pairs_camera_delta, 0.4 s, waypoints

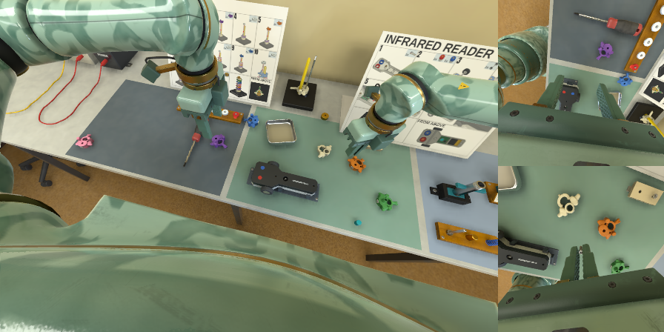R 288 -42 527, 0 45 90, 97 -21 10, 8. L -86 -103 448, 0 44 90, 27 -86 43, 58. Base. Camera 1362, 0 -45 -89

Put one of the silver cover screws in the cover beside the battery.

R: position x=-93 y=+65 z=-26 rotation rx=-0.7 ry=-11.0 rz=-21.7 grip=-8 | L: position x=+0 y=+0 z=+0
